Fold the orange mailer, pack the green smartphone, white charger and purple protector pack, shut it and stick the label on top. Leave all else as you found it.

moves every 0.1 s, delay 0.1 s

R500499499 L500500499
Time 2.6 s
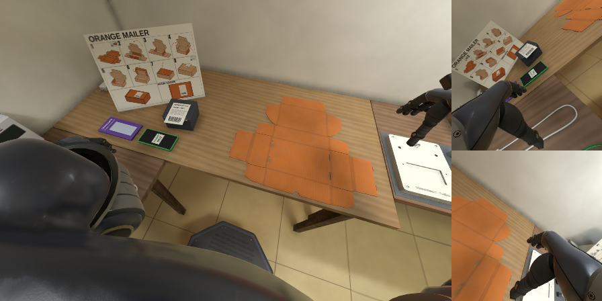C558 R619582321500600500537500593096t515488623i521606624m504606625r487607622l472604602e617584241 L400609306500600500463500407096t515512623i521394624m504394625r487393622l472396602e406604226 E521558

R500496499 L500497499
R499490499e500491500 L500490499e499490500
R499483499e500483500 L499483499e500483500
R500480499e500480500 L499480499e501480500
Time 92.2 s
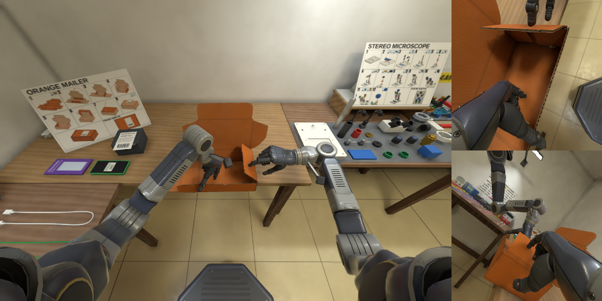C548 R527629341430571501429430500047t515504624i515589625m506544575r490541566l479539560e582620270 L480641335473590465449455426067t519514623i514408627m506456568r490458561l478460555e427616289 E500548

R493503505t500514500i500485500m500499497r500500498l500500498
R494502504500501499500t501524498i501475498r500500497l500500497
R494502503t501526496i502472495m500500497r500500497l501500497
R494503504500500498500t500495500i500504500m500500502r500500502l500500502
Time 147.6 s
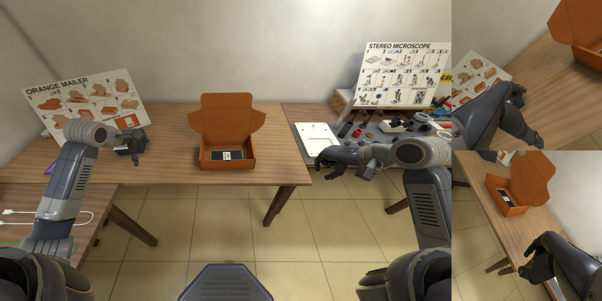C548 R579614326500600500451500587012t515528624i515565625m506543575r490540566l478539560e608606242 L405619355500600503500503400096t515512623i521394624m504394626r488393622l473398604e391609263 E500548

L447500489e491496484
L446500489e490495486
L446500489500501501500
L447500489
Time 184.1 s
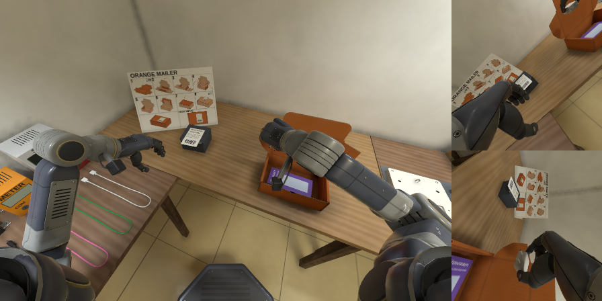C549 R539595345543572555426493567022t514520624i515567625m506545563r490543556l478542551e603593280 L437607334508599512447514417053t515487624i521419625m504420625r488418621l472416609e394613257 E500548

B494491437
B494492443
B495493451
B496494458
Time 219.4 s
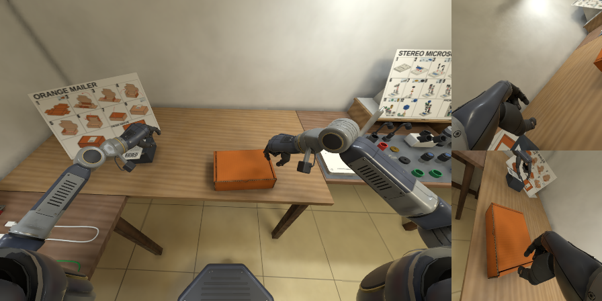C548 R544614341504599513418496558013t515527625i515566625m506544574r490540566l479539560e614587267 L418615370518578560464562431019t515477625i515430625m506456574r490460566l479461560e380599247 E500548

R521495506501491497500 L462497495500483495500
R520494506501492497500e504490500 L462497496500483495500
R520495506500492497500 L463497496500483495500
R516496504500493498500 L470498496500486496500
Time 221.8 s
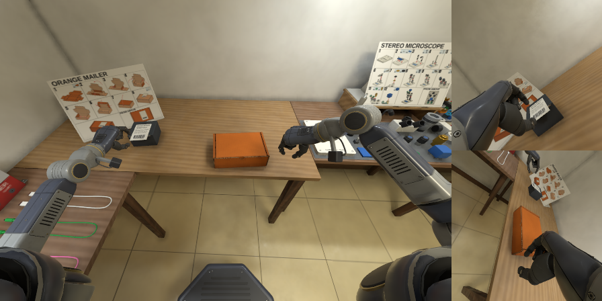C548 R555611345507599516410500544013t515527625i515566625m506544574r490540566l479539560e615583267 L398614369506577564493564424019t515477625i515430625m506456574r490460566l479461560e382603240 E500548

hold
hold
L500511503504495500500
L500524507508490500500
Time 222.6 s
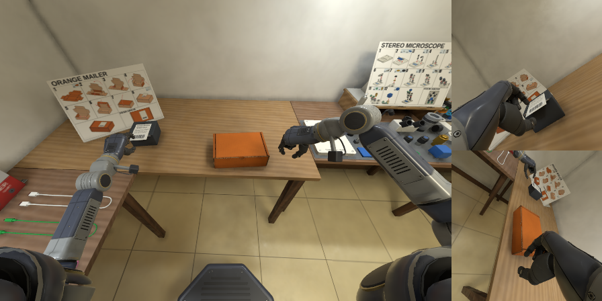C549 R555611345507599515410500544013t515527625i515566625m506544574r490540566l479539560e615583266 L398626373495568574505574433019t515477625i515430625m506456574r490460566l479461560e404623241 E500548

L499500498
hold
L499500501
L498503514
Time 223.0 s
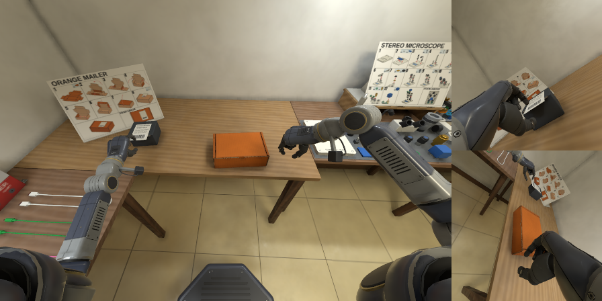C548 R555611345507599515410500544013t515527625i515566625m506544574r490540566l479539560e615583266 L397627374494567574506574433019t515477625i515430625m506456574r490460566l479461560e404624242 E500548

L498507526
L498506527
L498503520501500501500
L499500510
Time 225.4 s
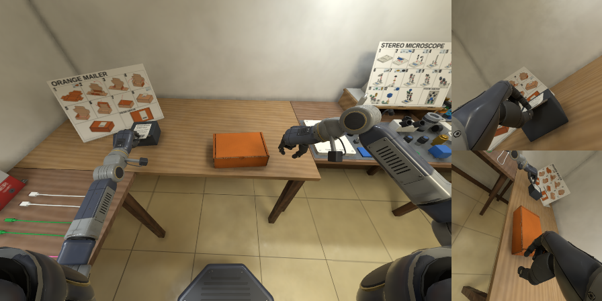C548 R555611345507599515410500544013t515527625i515566625m506544574r490540566l479539560e615583266 L396629385493566575505575434000t515459623i516445626m506456570r490460562l479460556e402621252 E500548

L500492498t501489496i503515494m500500497r500500497l500500498
L500489497i503516494m500500497r500500497l500500498
L500485494m500500497l500500498
L501476489
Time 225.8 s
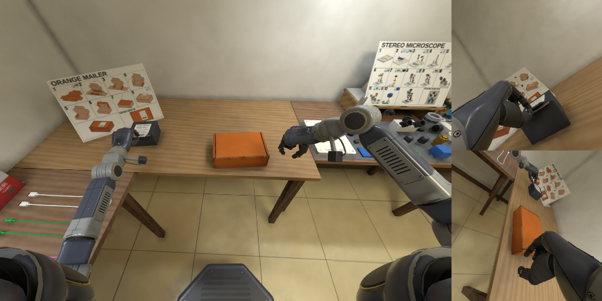C549 R555611345507599515410500544013t515527625i515566625m506544574r490540566l479539560e615583266 L396625384493567574505575434000t515458623i517448625m506456566r490460559l479461553e402622252 E500548

L501468486i501513495m500500497r500499498l500499499
L501463487
L500461489
L501461492t502490496m500499499r499499499l500499499
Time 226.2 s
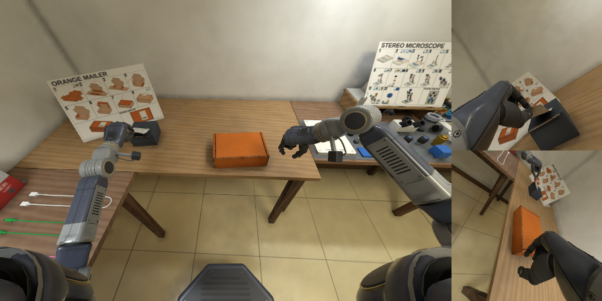C548 R555611345507599515410500544013t515527625i515566625m506544574r490540566l479539560e615583266 L397612380493567574505575434000t515458623i516448625m506456564r491459557l479460552e403622251 E500548

L501464493
L501477495
Lt503489496r500498499l500499499
hold
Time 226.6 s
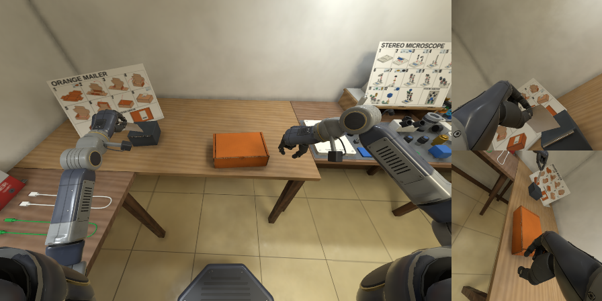C548 R555611345507599515410500544013t515527625i515566625m506544574r490540566l479539560e615583266 L397599378493567574505574433000t515458623i517448625m506455563r490458556l478459551e401620253 E500548

hold
L522500499501500499500
L544500498502500498500
L554500498502500497500
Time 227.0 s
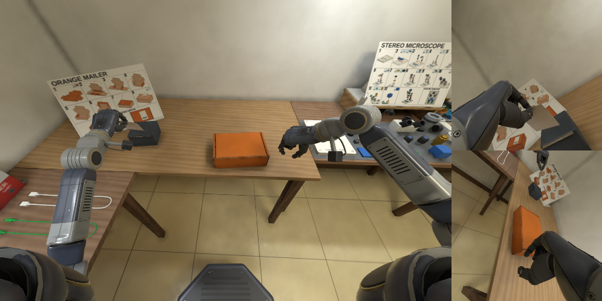C548 R555611345507599515410500544013t515527625i515566625m506544574r490540566l479539560e615583266 L404600378494566575506575434000t515458623i517448625m506455563r490457556l478458551e408624254 E500548

L554500498502499497500
L553501498502499497500
L552501498502500498500e527509503
L552501498502500498500e522506503
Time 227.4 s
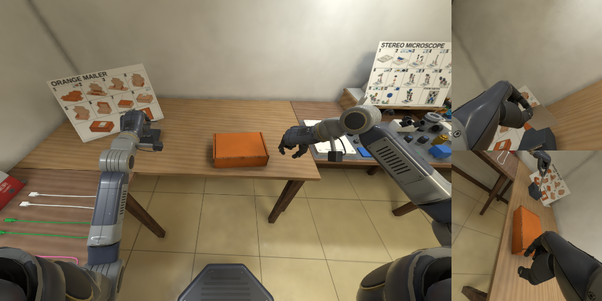C549 R554611345507599515410500544013t515527625i515566625m506544574r490540566l479539560e615583266 L427600377497564577510576436000t515458623i517448625m506455563r490457556l478458551e422630256 E500548

L552500498502500497500e520504505
L552500498502500497500e518503506
L552500498503500498500e515501508
L552501498503500498500e511500511
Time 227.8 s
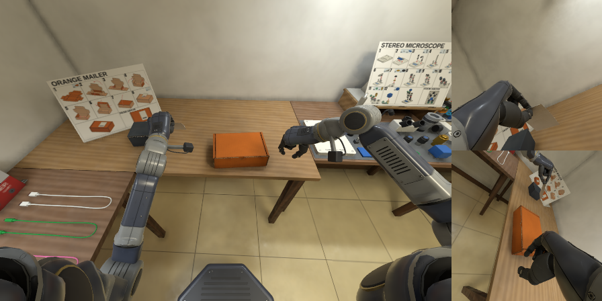C548 R554611345507599515410500544013t515527625i515566625m506544574r490540566l479539560e615583266 L453600376499562579513578439000t515458623i517448625m506455563r490457556l478458551e430632258 E500548

L551501498502500497500
L551500498502499497500
L552500498502499498500
L552500498502500498500
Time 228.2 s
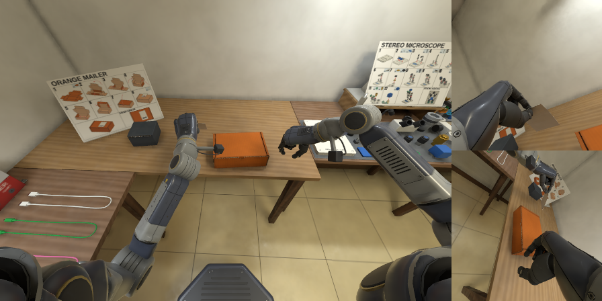C549 R554611345507599515410500544013t515527625i515566625m506544574r490540566l479539560e615583266 L474601376501560580516579441000t515458623i517448625m506455563r490457556l478458551e435630266 E500548

L552500498502500497500t503490497
L552501498502500497500
L552501498502500497500
L551502498502500498500e522485526
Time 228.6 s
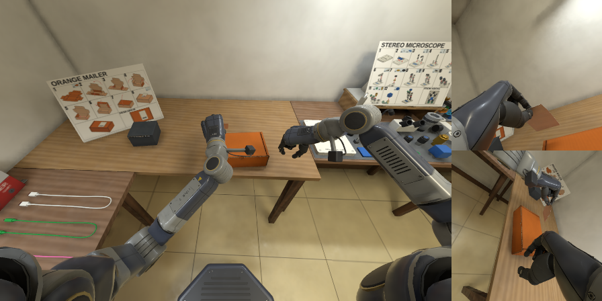C549 R554611345507599515410500544013t515527625i515566625m506544574r490540566l479539560e615583266 L497601375503557582520580444000t515458623i517448625m506455563r490457556l478458551e444626277 E500548

R497500502 L548506498502500498500e523485523
R484504515500497499500 L536515498
R471507528500493498500 L523522497
R464509535500492498500 L509521493
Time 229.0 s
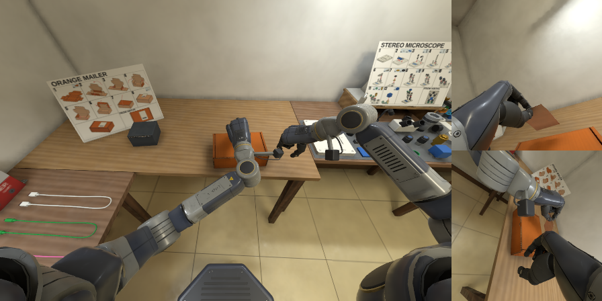C548 R550613350507599515409500541013t515527625i515566625m506544574r490540566l479539560e610583275 L515606374504555583522581446000t515458624i517448625m506455563r490457556l478458551e451622283 E500548

R463509536500492498500 L502517488
R464509535500492498500e469492542 L500515486
R465508535500492498500e466490540 L500515486
R465509536501492498500e462492537 L500515488
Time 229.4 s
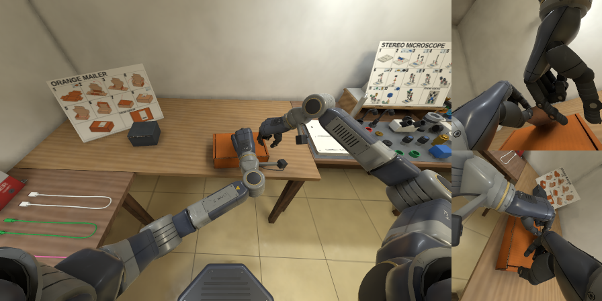C549 R533618368509598515404504528012t515527625i515565625m506544574r490540566l479539560e598579294 L517615369504555583522581445000t514458624i517448625m506455563r490457556l478458551e451625278 E500548

R464509536501492499500 L500516489t505490496i502513494
R462509536500492499500i499506502 L502516489
R465508535501493499500i498509502 L504515488t504489496
R475502525502497500500i497515503 L508510488500503500500t496489496
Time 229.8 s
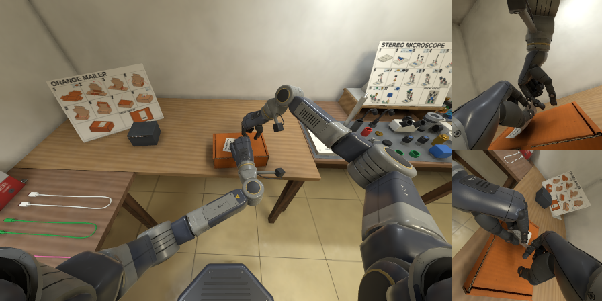C549 R521623380509599514401507515007t515527625i519553623m506544574r490540566l479539560e578577307 L514621368501555584524581446000t522454622i515438628m506455563r490457556l478458551e449626276 E500548

Ri494522504 L514503485
Ri493526504
Ri491529504 Li505528492
Ri490531503
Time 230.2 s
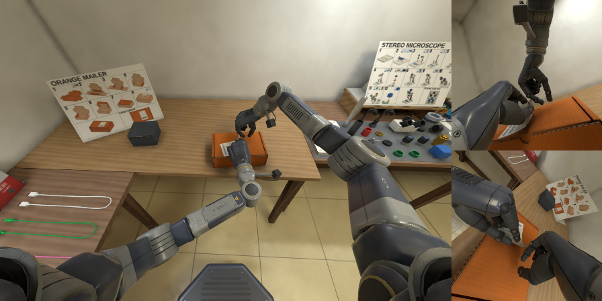C549 R518623384508598516401507511008t515527625i519556624m506544574r490540566l479539560e575576309 L514623367501555583524581446000t522450621i515439627m506455563r490457556l478458551e450627275 E500548

Ri495508500 Li503515494
R502498498i501492499 Lt496494498i502511496
R508497494i502487499 Lt496493497
R513497491
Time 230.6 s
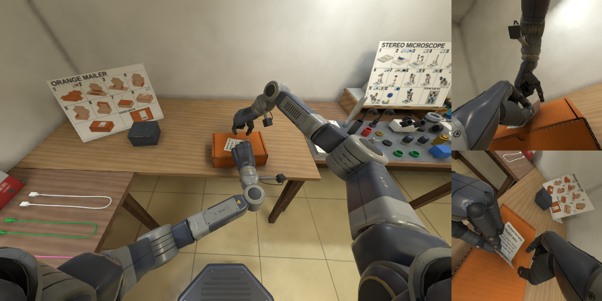C549 R518622384509598516401507514016t515527625i514571626m506544574r490540566l479539560e576576308 L518623364504555583522581445000t521454623i517445626m506455563r490457556l478458551e450627274 E500548

R515497490 Lt497492496i502513495
R514496490
R513496490e514498494 Lt497491496
R513497490
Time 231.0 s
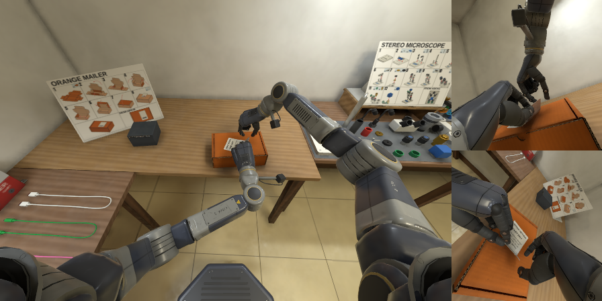C549 R524621380509598516401507514014t515527625i515567625m506544574r490540566l479539560e583577305 L518623364504555583522581445000t521454622i517445626m506455563r490457556l478458551e450627274 E500548

R513497490
R511497492
R506498495
hold
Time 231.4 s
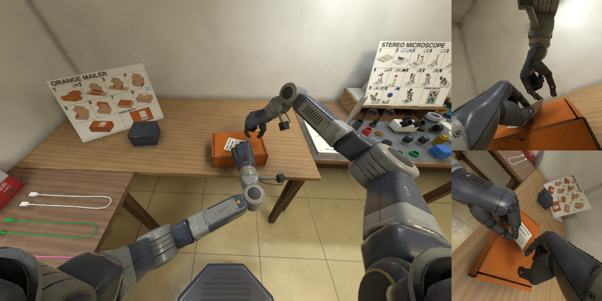C549 R529620378509598516401506514014t515527625i515567625m506544574r490540566l479539560e587577302 L518623365504555583522581445000t521454622i517445626m506455563r490457556l478458551e449627275 E500548

hold
hold
hold
R499499499 Lt498490496
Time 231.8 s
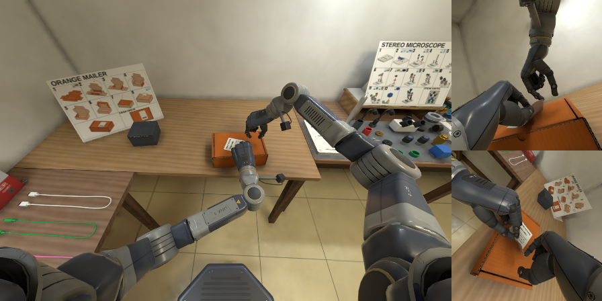C549 R529620377509598516401507514014t515527625i515567625m506544574r490540566l479539560e587577302 L518623364504555583522581445000t521454622i517445626m506455563r490457556l478458551e450627275 E500548

R498499499
hold
hold
hold
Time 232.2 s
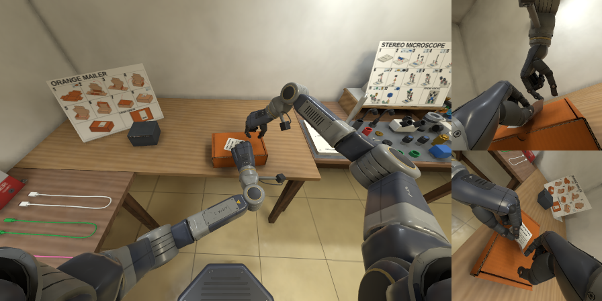C549 R529620378509598516401507514014t515527625i515567625m506544574r490540566l479539560e587577302 L518623364504555583522581445000t521453622i517445626m506455563r490457556l478458551e450627275 E500548

R502493510
R506487520 L499498500
R511486523 L498491503
R517489520 L497483506
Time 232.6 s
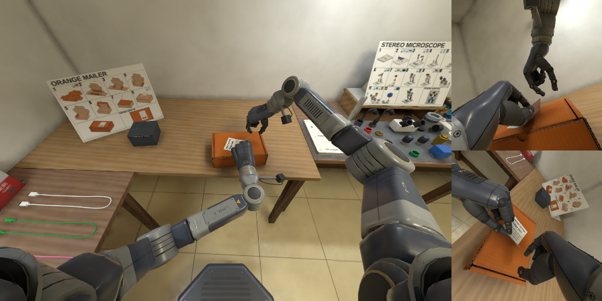C549 R533616386509598516401507514014t515527625i515567625m506544574r490540566l479539560e583573306 L517620365504555583522581445000t522453622i517445626m506455563r490457556l478458551e450626275 E500548

R524492516 L497479508
R530495513 L498478507
R532497511 L499473507
R529497509 L500469508
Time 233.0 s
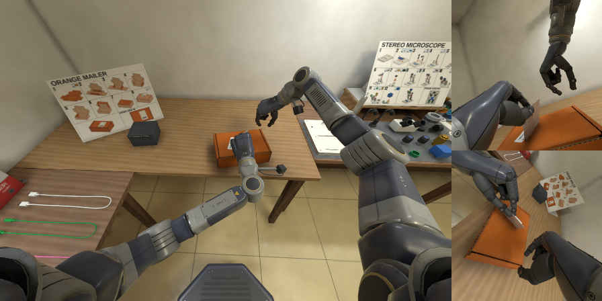C549 R546614392509598516401506514014t515527625i515567625m506544574r490540566l479539560e580570308 L517610369504555583522581445000t522453622i517445626m506455563r490457556l478458551e451624278 E500548

R517497505 L500468508
L500470507
R499499499 L500481504t499490496
hold
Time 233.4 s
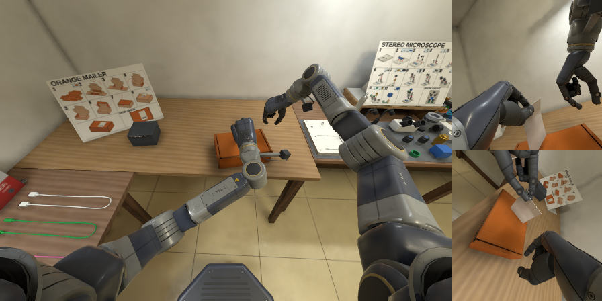C549 R549614393509598516401506514014t515527625i515567625m506544574r490540566l479539560e578568309 L517600372504555583522581445000t522453622i517445626m506455563r490457556l478458551e453621283 E500548

hold
hold
L498500501501507500500
L496500504502514501500
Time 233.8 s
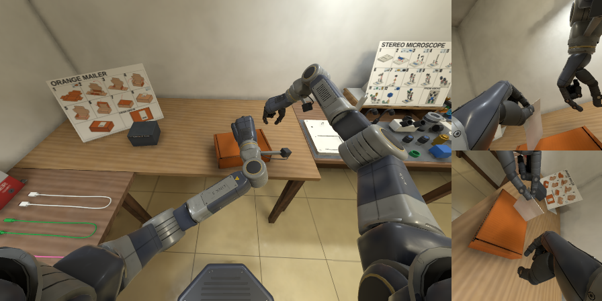C549 R549614393509598516401506514014t515527625i515567625m506544574r490540566l479539560e578568309 L517600372507555583519581445000t522453622i517445626m506455563r490457556l478458551e451622283 E500548

L494500505502517502500e474506492
L496500504502517502500
L496500504502517501500
L496500504502517501500
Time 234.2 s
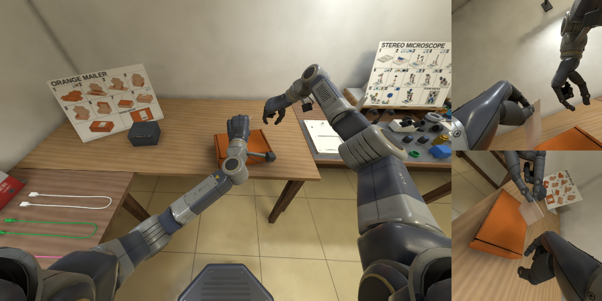C549 R549614393509598516401507514014t515527625i515567625m506544574r490540566l479539560e579568309 L517601375527553581503583444000t522453622i517445626m506455563r490457556l478458551e442625279 E500548

L496500504502517501500
L497499505502517501500
L496499505502517501500
L496499505502517501500
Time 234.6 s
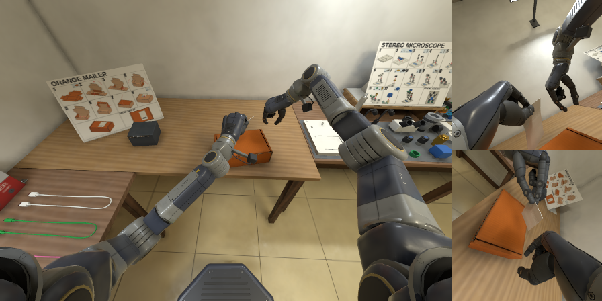C549 R549614393509598516401507514014t515527625i515567625m506544574r490540566l479539560e578568309 L516601377545551573487585448000t522453622i517445626m506455563r490457556l478458551e433624279 E500548

L497499505502518501500
L497500505502517502500
L496500505502517502500
L497500505502517501500
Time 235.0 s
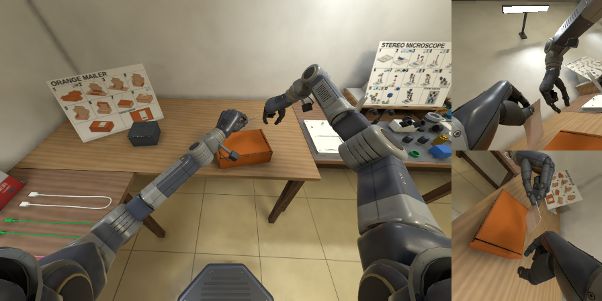C549 R549614393509598516401507514014t515527625i515567625m506544574r490540566l479539560e579568309 L516601379562550560473586456000t522453622i517445626m506455563r490457556l478458551e419614287 E500548

L497500506501517501500
L497500505501516502500
L497499503501510501500
hold
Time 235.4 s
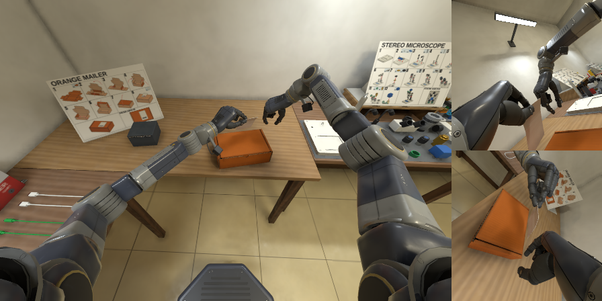C549 R549614393509598516401507514014t515527625i515567625m506544574r490540566l479539560e579568308 L515601381572551547463586465000t522453622i517445626m506455563r490457556l478458551e413603294 E500548

hold
hold
hold
hold
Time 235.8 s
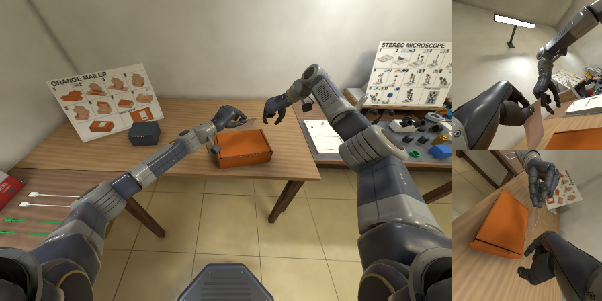C549 R549614393509598516401507514014t515527625i515567625m506544574r490540566l479539560e579568309 L515601381572551547463586465000t522453622i517445626m506455563r490457556l478458551e413603295 E500548

L497508498500503500500
L495516496500505500500
L496518494500504500500
L498516491500503500500
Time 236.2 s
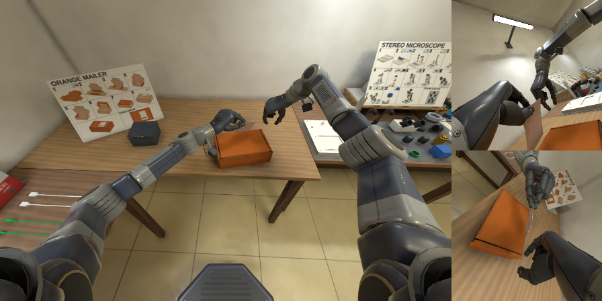C549 R549614393509598516401507514014t515527625i515567625m506544574r490540566l479539560e579568309 L514607379575551543461586467000t522453622i517445626m506455563r490457556l478458551e413605293 E500548

L500514489500502500500
L501513487t499489495i501513496
L502513487
R496501498500499500500 L502513488
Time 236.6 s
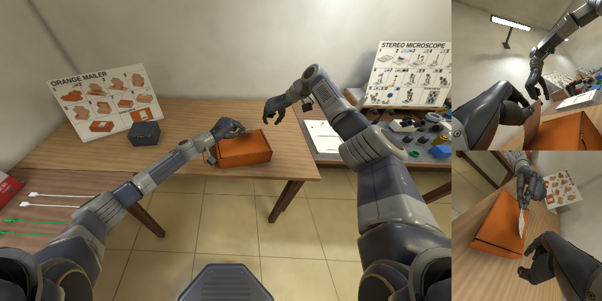C549 R549614393509598516401507514014t515527625i515567625m506544574r490540566l479539560e579568309 L514613375576550542461586467000t522453622i516445626m506455563r490457556l478458551e413609289 E500548

R481507497500496500500 L502514488
R463513495500493500500e484504505 L501515489
R455515494501493499500 L500516491
R454514493501494499500 L500515493
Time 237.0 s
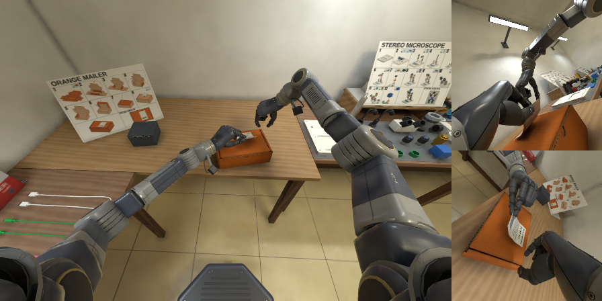C549 R533619392508598517400507505014t515527625i515567625m506544574r490540566l479539560e574570310 L515621370576551542461586467000t522453622i516445626m506455563r490457556l478458551e415614284 E500548

R454512489500496500500 L500509495
R458509486
R474504490 L500500499
hold
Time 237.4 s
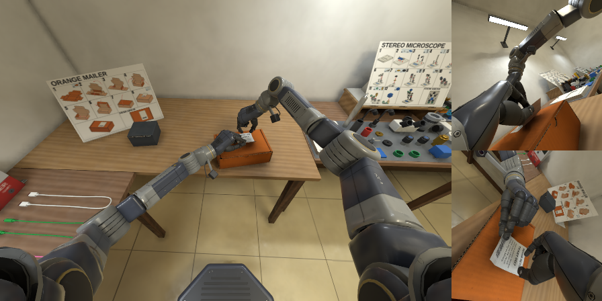C549 R519623388508598517400508503014t515527625i515567625m506544574r490540566l479539560e570574311 L515622370576551542461586467000t522453622i516445626m506455563r490457556l478458551e416615283 E500548

hold
hold
R500500498
R500501499500499501500t500497500i500503500
